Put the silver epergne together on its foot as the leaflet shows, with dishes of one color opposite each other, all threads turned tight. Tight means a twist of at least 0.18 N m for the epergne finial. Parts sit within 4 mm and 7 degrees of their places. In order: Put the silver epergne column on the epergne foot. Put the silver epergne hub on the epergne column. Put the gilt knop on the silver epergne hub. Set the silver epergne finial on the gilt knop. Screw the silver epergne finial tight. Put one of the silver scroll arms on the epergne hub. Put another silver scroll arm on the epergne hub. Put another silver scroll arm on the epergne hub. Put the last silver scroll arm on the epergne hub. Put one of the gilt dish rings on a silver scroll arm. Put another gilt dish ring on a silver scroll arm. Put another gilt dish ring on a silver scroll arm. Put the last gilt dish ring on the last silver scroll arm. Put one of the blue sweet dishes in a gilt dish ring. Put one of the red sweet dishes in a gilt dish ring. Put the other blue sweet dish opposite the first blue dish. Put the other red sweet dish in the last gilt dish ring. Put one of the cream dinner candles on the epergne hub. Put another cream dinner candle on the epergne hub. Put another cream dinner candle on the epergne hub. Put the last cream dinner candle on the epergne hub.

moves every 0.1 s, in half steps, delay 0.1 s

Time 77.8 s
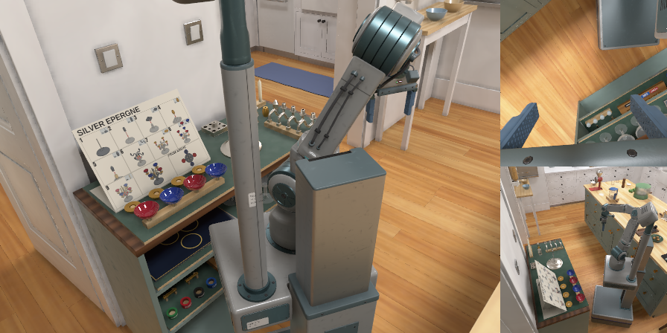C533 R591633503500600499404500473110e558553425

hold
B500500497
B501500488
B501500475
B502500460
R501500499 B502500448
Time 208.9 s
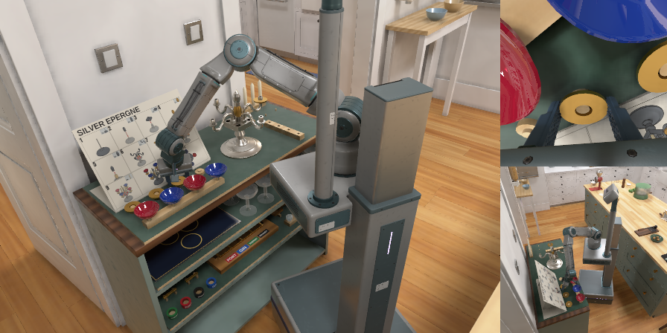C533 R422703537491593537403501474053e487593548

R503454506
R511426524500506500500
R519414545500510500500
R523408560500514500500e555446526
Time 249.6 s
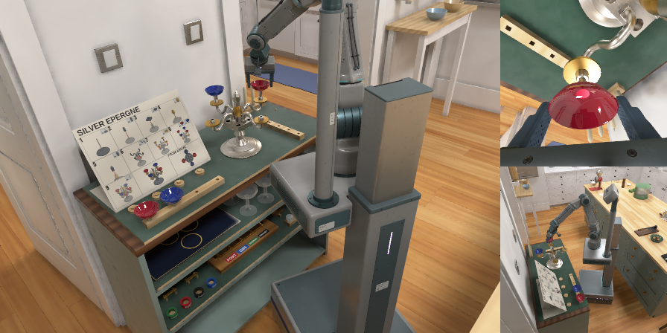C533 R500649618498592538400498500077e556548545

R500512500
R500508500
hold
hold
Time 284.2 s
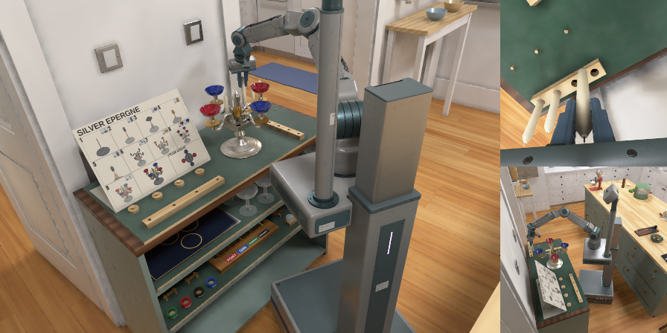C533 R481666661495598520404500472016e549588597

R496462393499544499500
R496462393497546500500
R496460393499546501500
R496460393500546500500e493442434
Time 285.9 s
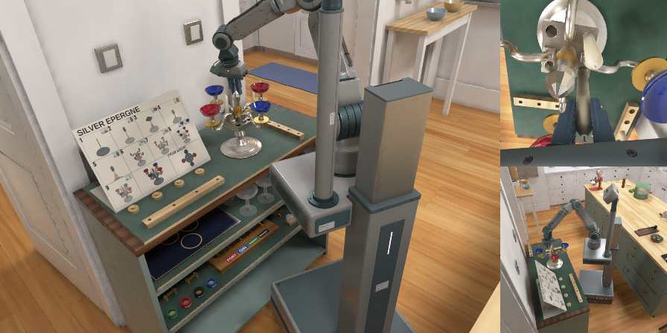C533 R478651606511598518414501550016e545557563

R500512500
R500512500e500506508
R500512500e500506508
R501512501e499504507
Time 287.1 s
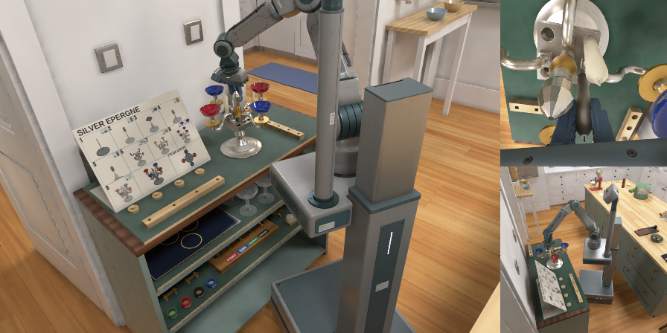C533 R478657606511598518414501550016e543559566

hold
R500506500500500500500
R500500500
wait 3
R500500500500500500516
hold
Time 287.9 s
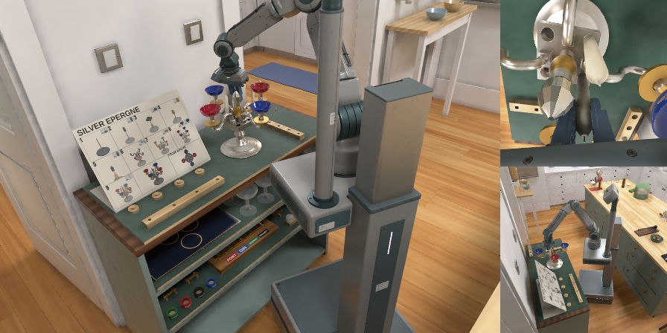C533 R478657606511598518414501550016e543559566

hold
hold
hold
R500488500
R500468500
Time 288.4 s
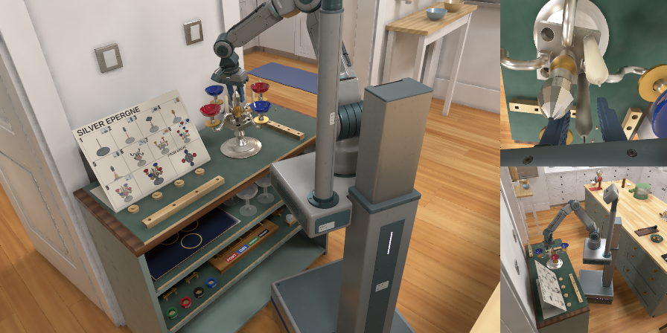C533 R478657606511598518414501550032e543559566

R502448518503494500500
R507440545503484500500
R511462576504472498500
R516500600504464498500
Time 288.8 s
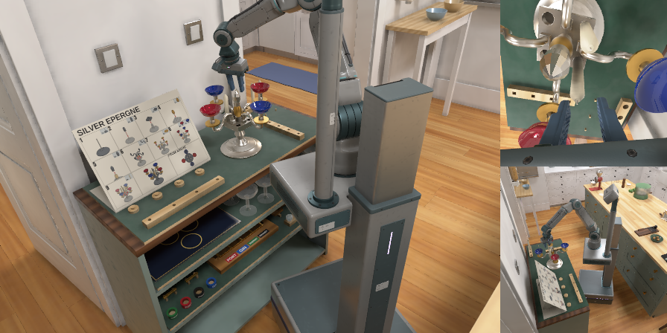C533 R479647611510597520410500544032e546557563

R517530611506460497500e516536562
R517540614506458497500
R515538613507458498500
R515536613507458501500
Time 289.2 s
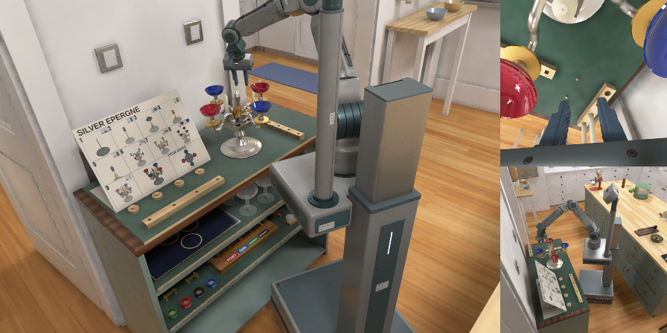C533 R482652634505597525401501517032e549563574

R517538614507460501500
R517538614507460501500e522558564
R515538613507460501500e522566564
R514536611507458501500e523570563
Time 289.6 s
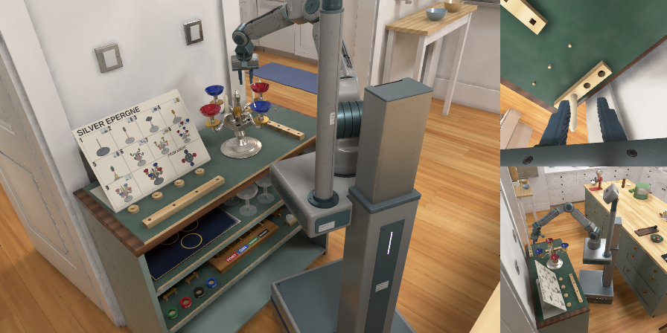C533 R486660657497596529401500488032e552574587

R515538610507458501500
R514536608506458503500
R512532596506462503500
R510524575506470503500
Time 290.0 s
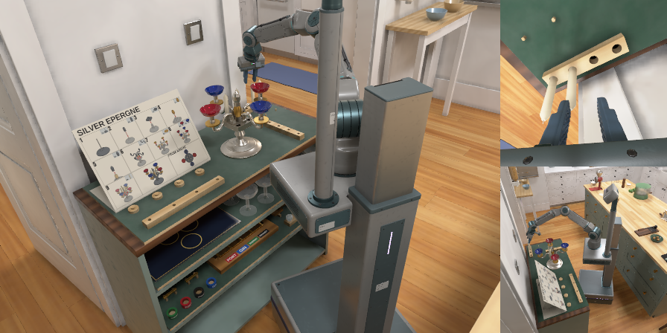C533 R489668679487594530409500460032e556589599

R504514545504482501500
hold
hold
R500500497
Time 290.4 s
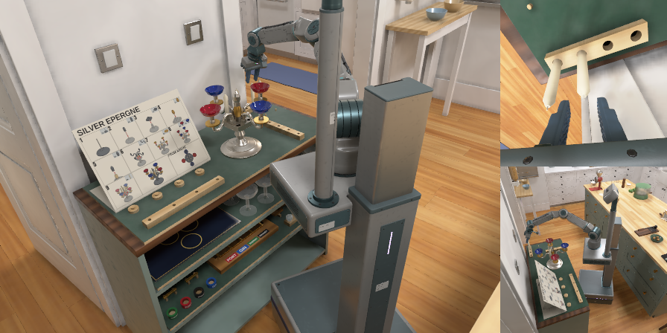C533 R490670687483594530414500450032e557599604

hold
R500510500
R500524500
R499540499
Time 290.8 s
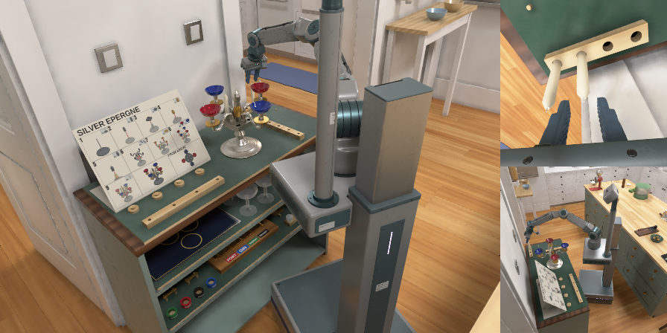C533 R490672687483594531414501450032e557599604

R499550499
R499550499e505526510
R501546499e505524510
R501532501
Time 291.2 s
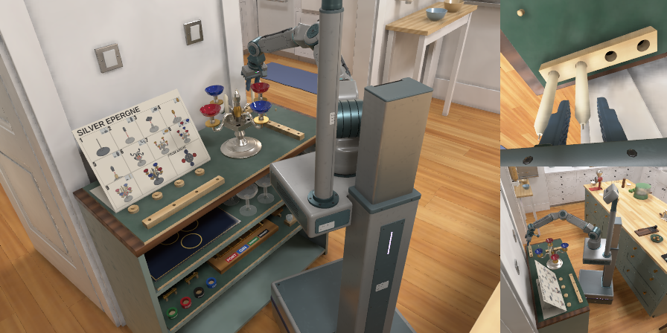C533 R490681686483594531414501450032e556602606

hold
hold
R501498499500500500468
hold
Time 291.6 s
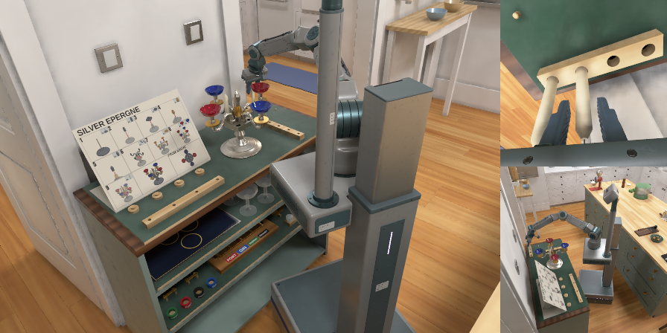C533 R490684687483594531414501450031e557605606

hold
R500500500
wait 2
R500478500
R500452497
R502418486500502500500
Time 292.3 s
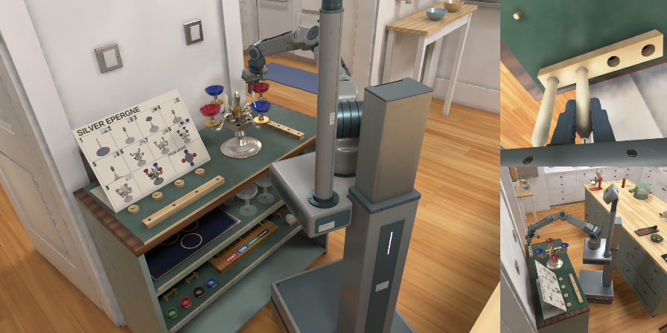C533 R490683687483594530414501450016e557604606

R505402472500504500500
R507396452500508500500
R509402437500512500500e524418454
R509406429500512500500e526420448
